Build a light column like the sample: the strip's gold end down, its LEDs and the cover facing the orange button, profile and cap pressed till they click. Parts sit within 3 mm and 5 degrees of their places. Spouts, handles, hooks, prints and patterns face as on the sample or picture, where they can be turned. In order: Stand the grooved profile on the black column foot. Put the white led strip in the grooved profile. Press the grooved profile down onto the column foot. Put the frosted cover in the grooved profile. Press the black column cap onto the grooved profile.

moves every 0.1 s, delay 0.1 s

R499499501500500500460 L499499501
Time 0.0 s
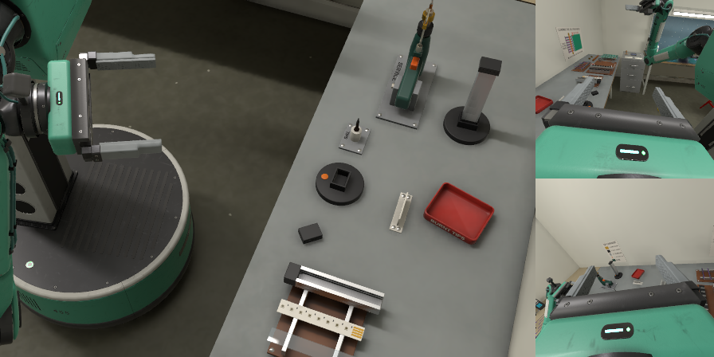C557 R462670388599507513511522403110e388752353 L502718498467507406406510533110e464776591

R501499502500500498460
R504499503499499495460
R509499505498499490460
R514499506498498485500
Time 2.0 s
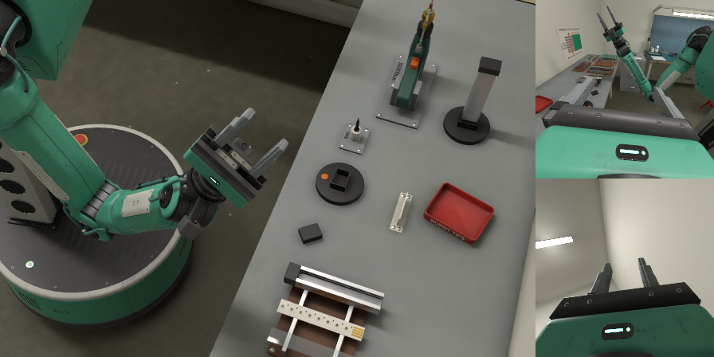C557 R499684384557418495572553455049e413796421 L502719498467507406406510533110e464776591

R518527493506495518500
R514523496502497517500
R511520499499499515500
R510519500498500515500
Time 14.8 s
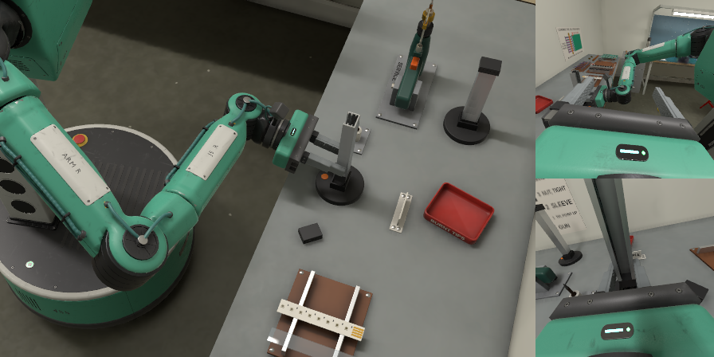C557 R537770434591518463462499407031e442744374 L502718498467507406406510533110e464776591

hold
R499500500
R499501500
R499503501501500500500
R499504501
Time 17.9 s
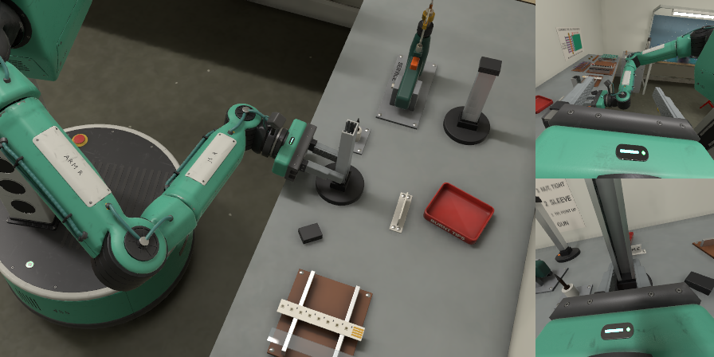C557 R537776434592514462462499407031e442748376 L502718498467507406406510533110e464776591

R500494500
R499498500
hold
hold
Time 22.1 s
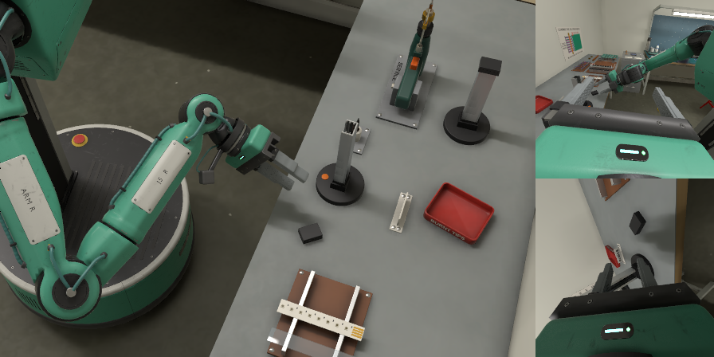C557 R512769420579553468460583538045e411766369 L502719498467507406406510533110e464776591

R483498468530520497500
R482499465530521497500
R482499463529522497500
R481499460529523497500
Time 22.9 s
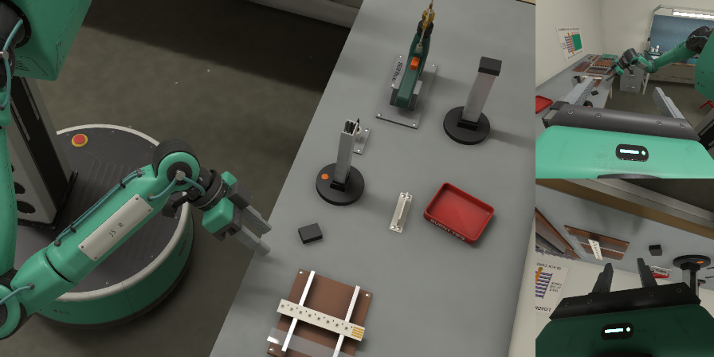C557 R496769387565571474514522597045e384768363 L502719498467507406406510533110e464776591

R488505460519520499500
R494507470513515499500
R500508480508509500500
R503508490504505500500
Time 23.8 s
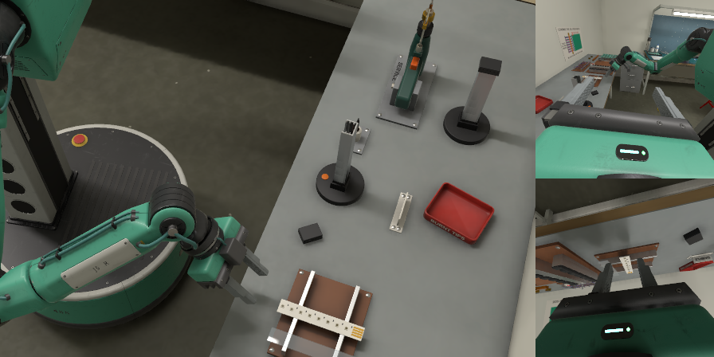C557 R494774372560576476537500593045e378770365 L502719498467507406406510533110e464776591

hold
hold
R500499502
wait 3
R501501499
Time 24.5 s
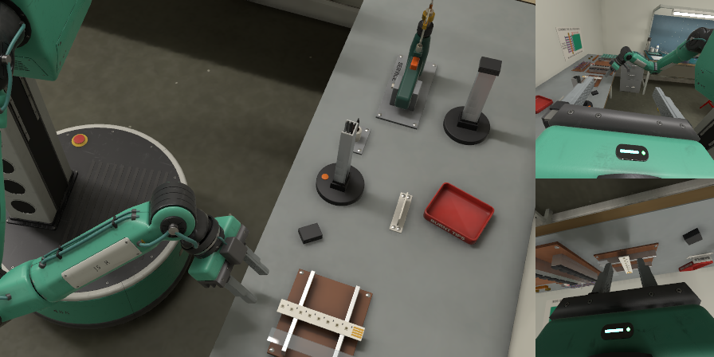C557 R494774372560576476537500593045e378770365 L502719498467507406406510533110e464776591

R504504498
R509509496
R512514494
R514516493
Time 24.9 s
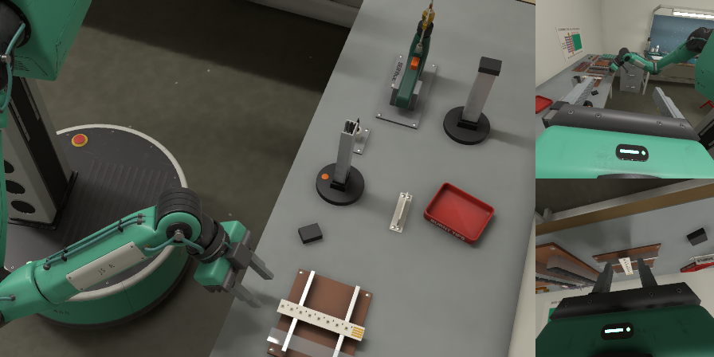C557 R498778370560577476537500593045e380771366 L502719498467507406406510533110e464776591

R514516493
R512513495500499500500
R508510497
R505506498
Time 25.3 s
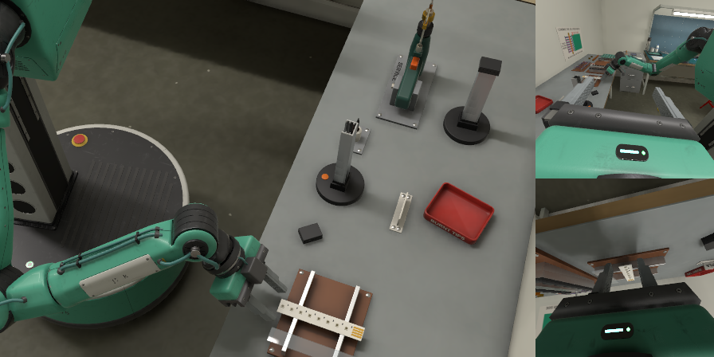C557 R503785368560577477536500593045e383773368 L502719498467507406406510533110e464776591

R502503499
hold
hold
hold
R500499501500500500474
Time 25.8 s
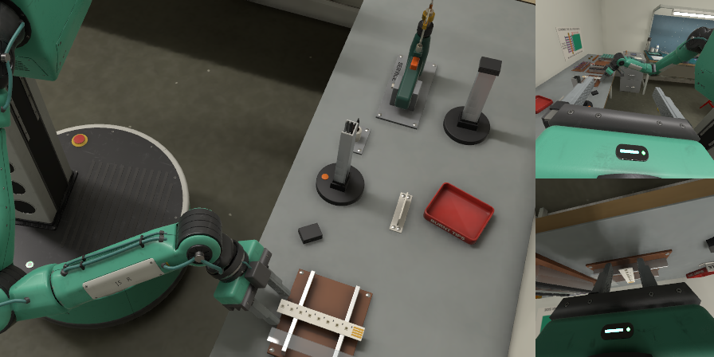C557 R504786367560577477536500593045e383773368 L502719498467507406406510533110e464776591

hold
R499498501
hold
hold
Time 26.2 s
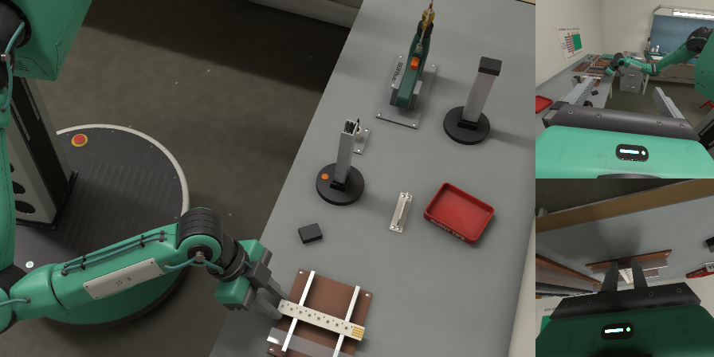C557 R504785367560577477536500593024e383773368 L502719498467507406406510533110e464776591

R499499501500500500494
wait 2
R500495500
R500489501499500500500
R503479503497497500500
R507471505494493501500
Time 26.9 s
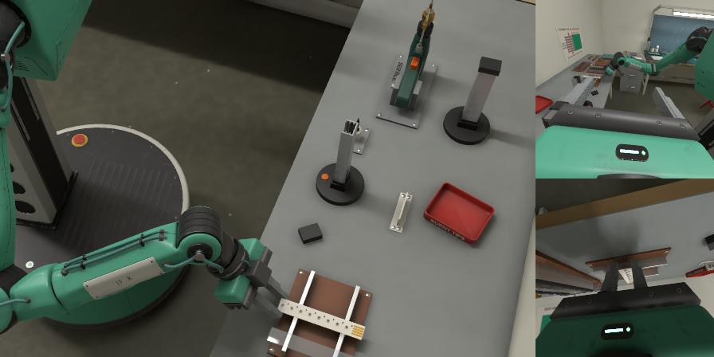C557 R504783368560577477536500593024e385772367 L502719498467507406406510533110e464776591

R514462509489487503500
R521456513485482504500
R526453517481477505500
R527453519478474506500
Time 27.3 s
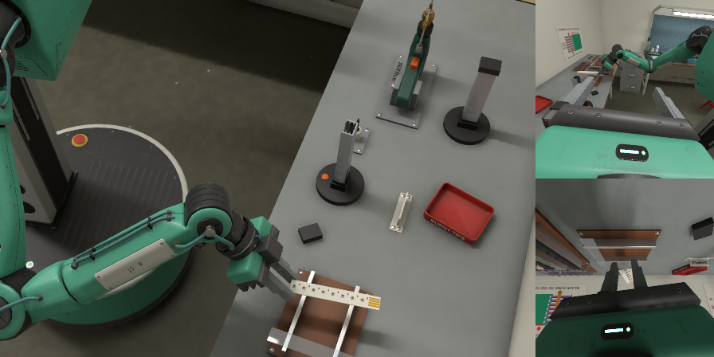C557 R511767372561575476515518597024e398763361 L502719498467507406406510533110e464776591

R527453520476473507500
R525455521476473507500
R523457523476473506500
R522458523476473506500
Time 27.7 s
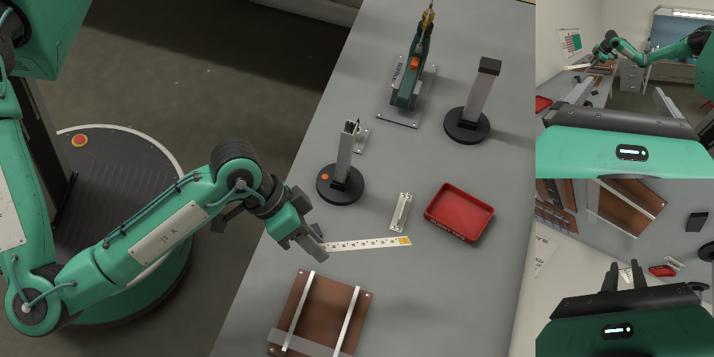C557 R523748380563574475475550583024e416750359 L502719498467507406406510533110e464776591

R520460523476473507500
R518460524475473507500
R515463525475473507500
R513465525475474507500
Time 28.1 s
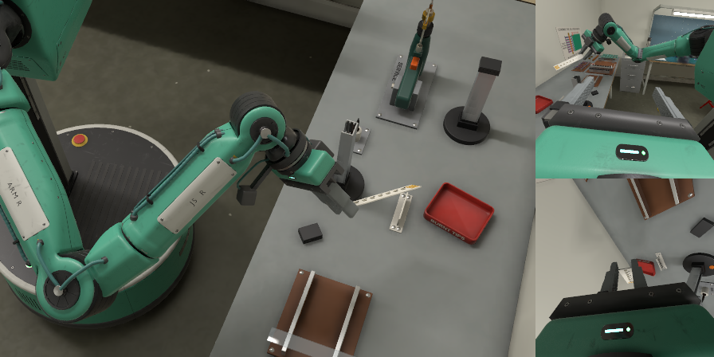C557 R531732390565571474443569546024e429738361 L502719498467507406406510533110e464776591

R511466526475474507500
R509468526475475507500
R507469526475474507500
R506471527475475508500
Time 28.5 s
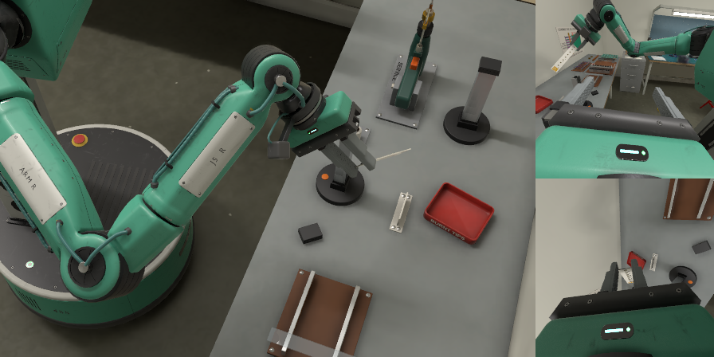C557 R536720399567569473428570502024e437729363 L502719498467507406406510533110e464776591

R503473527474475508500
R502474529474475508500
R499476529474475508500
R497477529474475508500
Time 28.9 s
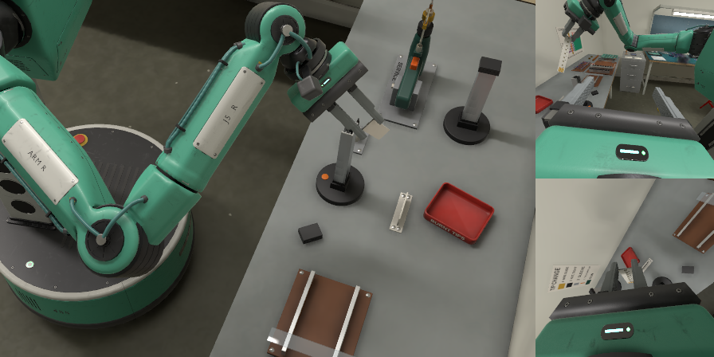C557 R538709410569567472429552452024e445718366 L502719498467507406406510533110e464776591

R495480529474476508500
R494483528475478508500
R494489525479481506500
R495494519484485505500
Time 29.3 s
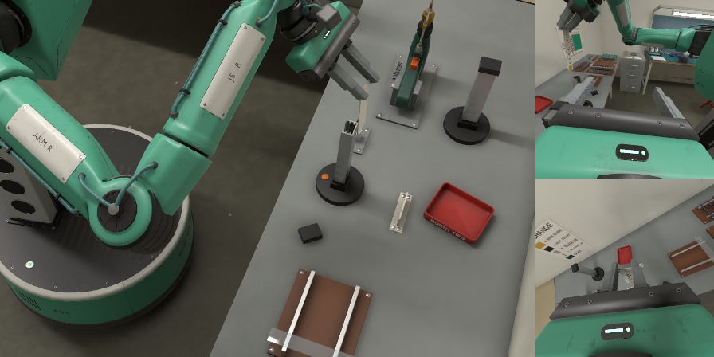C557 R537701422570565471448519417024e451707370 L502719498467507406406510533110e464776591

R496499512490490503500
R497501506494495502500
hold
R498499501
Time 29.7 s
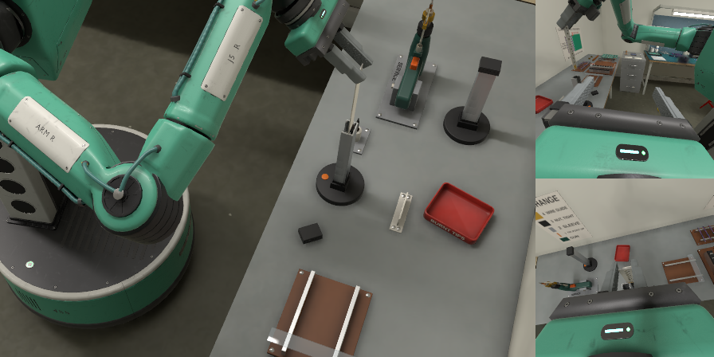C557 R535700428571563471461501408024e452703372 L502719498467507406406510533110e464776591

hold
hold
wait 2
R499500500
R499500499
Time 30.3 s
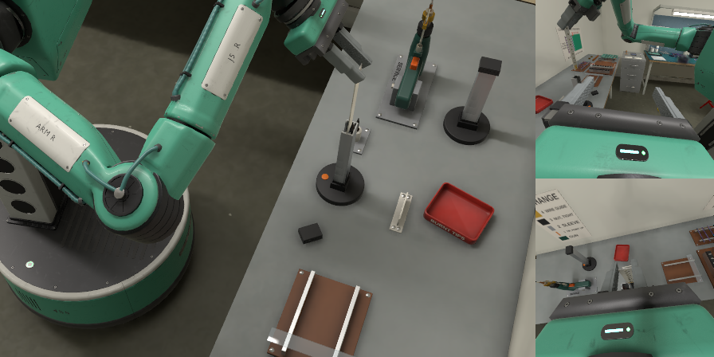C557 R535700428571564470461501408024e452703372 L502719498467507406406510533110e464776591

hold
hold
hold
R499500503
R501500505
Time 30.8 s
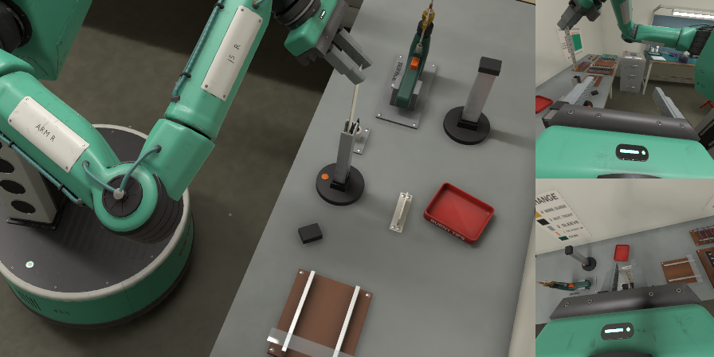C557 R535700428571564470461501408024e452703372 L502719498467507406406510533110e464776591

R502502508
R503503510
R503504511499499500500
R503505510
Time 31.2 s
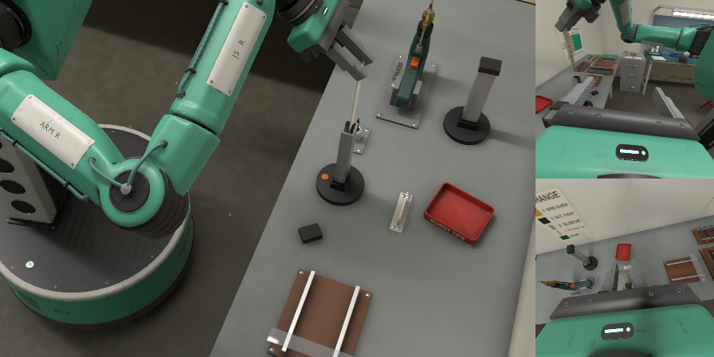C557 R537702432571564470461500408024e455704375 L502719498467507406406510533110e464776591

R502506506
R500505503
R499503501
R499501501
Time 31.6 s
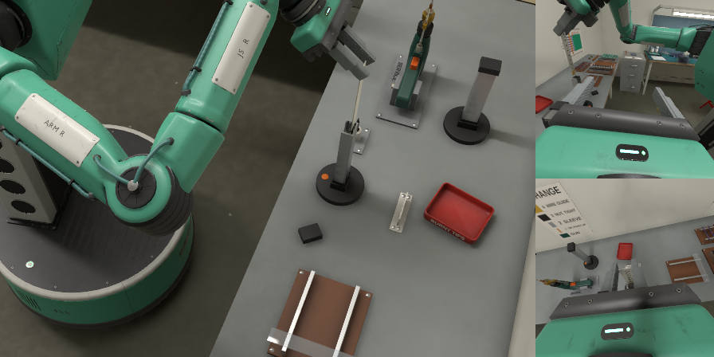C557 R538704433571564470462500408024e455705375 L502719498467507406406510533110e464776591

R499500500
hold
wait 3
R500499501
R500500501
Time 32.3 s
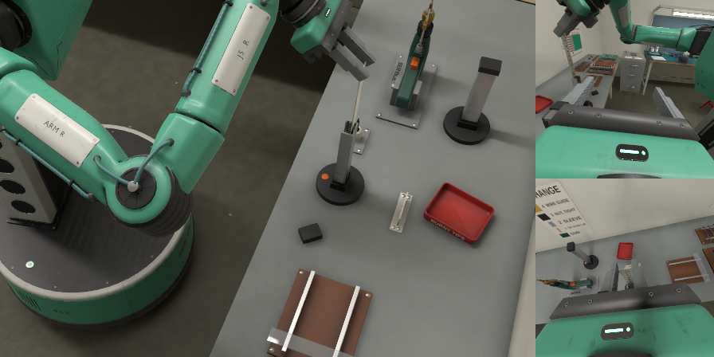C557 R538704433571564470462500408024e455705375 L502719498467507406406510533110e464776591

R499502501
R499503500
R499504500
R499504500
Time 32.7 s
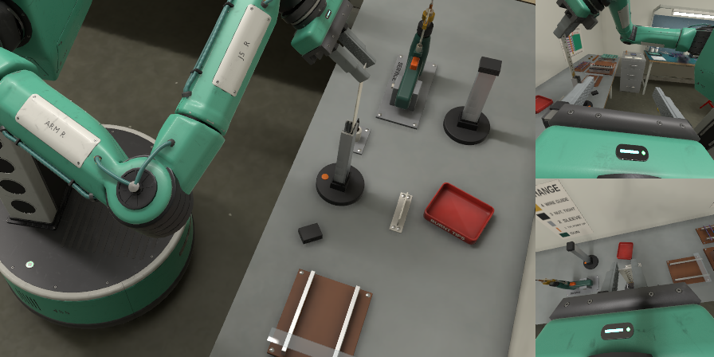C557 R538706434571564470462500408024e455706375 L502719498467507406406510533110e464776591

R499504500
R499504500
R499505500
R499504500
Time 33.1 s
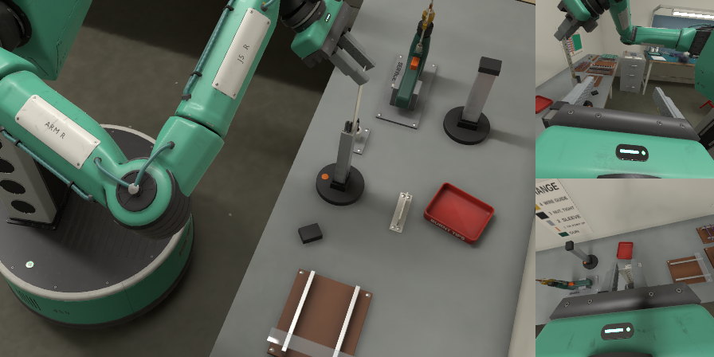C557 R538707434572563470462500408024e455707375 L502719498467507406406510533110e464776591

R499503500
hold
hold
R499505500
R499509500
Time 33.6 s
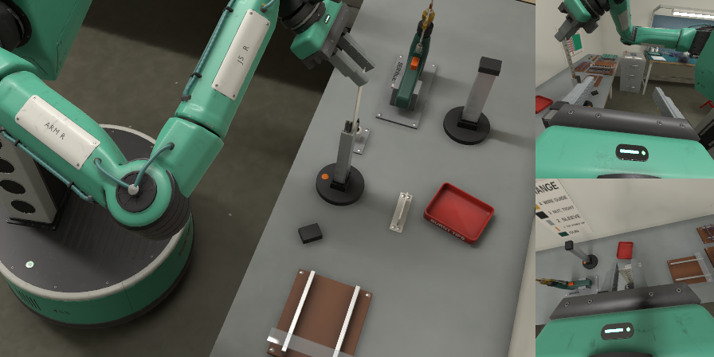C557 R538708434572563470462500408024e455707375 L502719498467507406406510533110e464776591

R499515500
R499520500
R499526500
R499530500
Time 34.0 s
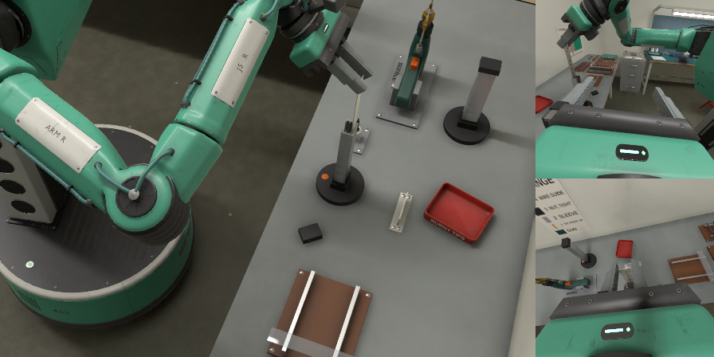C557 R538715434572563470462500408024e454711374 L502719498467507406406510533110e464776591

R499532500
R499532500
R499532500
R499531500
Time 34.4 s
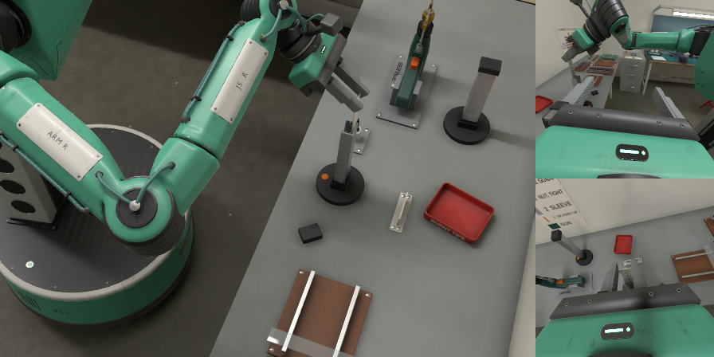C557 R538727434572563470462500408024e452717373 L502719498467507406406510533110e464776591

R499530500
R499528500
R499523500
R499518500
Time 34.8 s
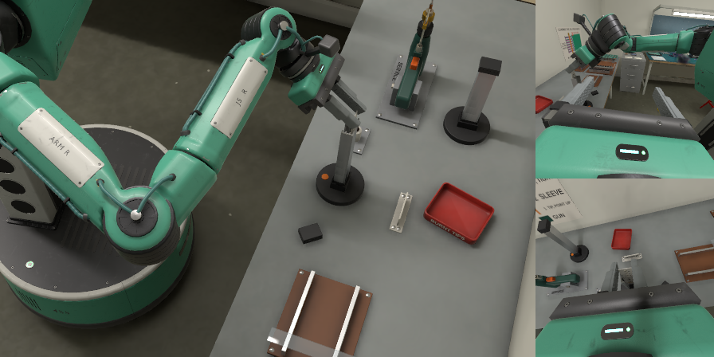C557 R538737434572563470462500408024e451722373 L502719498467507406406510533110e464776591

R499512500
R499508500
hold
hold
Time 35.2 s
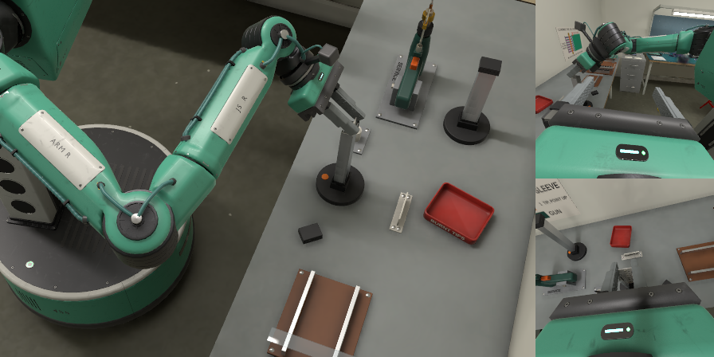C557 R538740434572563470462500408024e450723373 L502719498467507406406510533110e464776591

hold
R499499500500500500500
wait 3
R499499500500500500516
hold
hold
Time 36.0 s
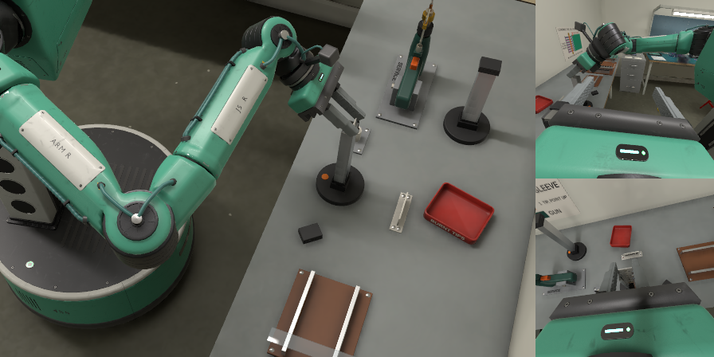C557 R538740434572563470462500408038e450723373 L502719498467507406406510533110e464776591

hold
R499498500
R499495500
R498492499499500497500
R497490497496500490500
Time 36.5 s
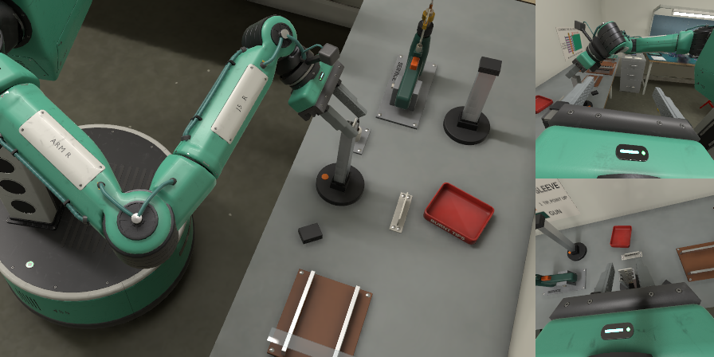C557 R538738433572562470462500408040e450723372 L502719498467507406406510533110e464776591

R496491493493500481500
R495494490490499473500
R494497490488499470500
R493500491489499473500
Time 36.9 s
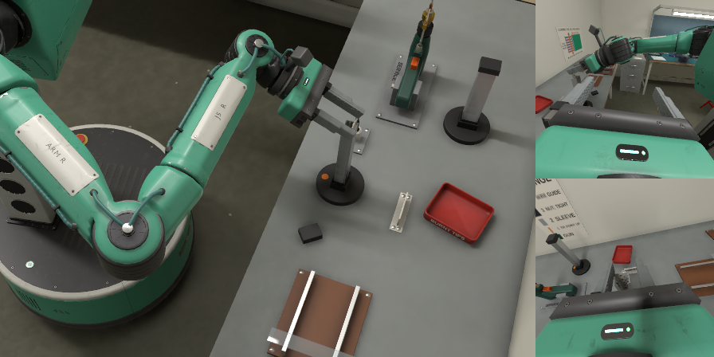C557 R537736430588530464462500407040e444727368 L502719498467507406406510533110e464776591

R494503494492500479500
R496506498496500489500
R498509500
R499512500
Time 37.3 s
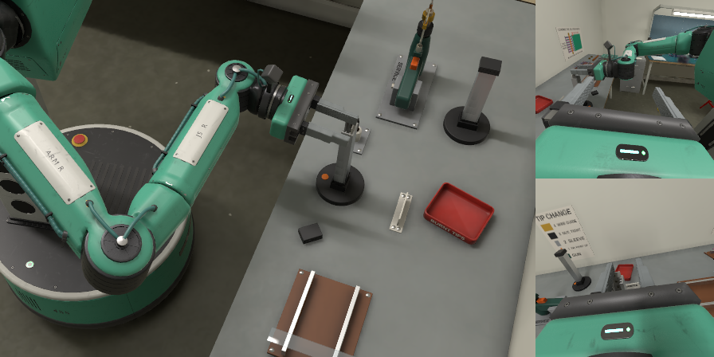C557 R535737428592510463463501407040e441731366 L502718498467507406406510533110e464776591

R499512500
R499510500
R499507500
R499506500
